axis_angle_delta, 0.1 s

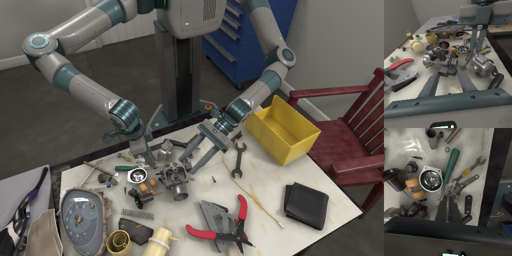R 550 -418 20, 5 21 -98, -97 24 0, 8. L 644 -314 51, 16 -84 -53, -98 -19 0, 54. Camera 1120 -538 815, -60 30 -74, 44 90 1

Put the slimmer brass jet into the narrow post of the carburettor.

right position: -0.1 0.1 -0.3; gripper: 0.9
left position: 0.0 0.0 0.0; rotation: -0.24 -0.55 -0.80 0.2; gripper: 4.8
